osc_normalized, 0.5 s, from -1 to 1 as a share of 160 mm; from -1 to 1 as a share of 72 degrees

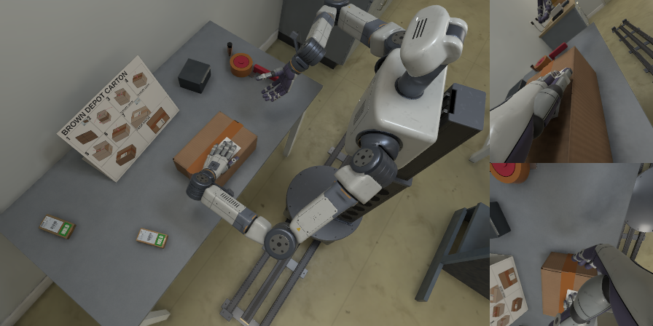R 477 -48 264, 75 58 -30, -19 -24 -95, 96, tips 15 -12 123, 21 105 124, 4 107 125, -13 107 122, -28 103 103. L 520 252 75, 0 -23 -97, 4 97 -23, 32, tips 56 -104 74, 27 -145 95, 4 -156 99, -17 -146 97, -40 -123 85. Base. Camera 305 671 1227, 11 -38 -92, -94 -35 3

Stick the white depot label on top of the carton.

[0.000, 0.000, 0.000, 0.000, 0.000, 0.000, -1.00, 0.000, 0.000, 0.000, 0.000, 0.000, 0.000, 0.000, 0.000, 0.000, 0.000, 0.000, 0.000, 0.000, 0.000, 0.000, 0.003, 0.001, -0.013, 0.000, 0.000, 0.000, 0.40, 0.000, 0.000, 0.000, 0.000, 0.000, 0.000, 0.000, 0.003, 0.006, -0.006, 0.000, -0.003, 0.000, 0.000, 0.000, 0.000, 0.000, 0.000]
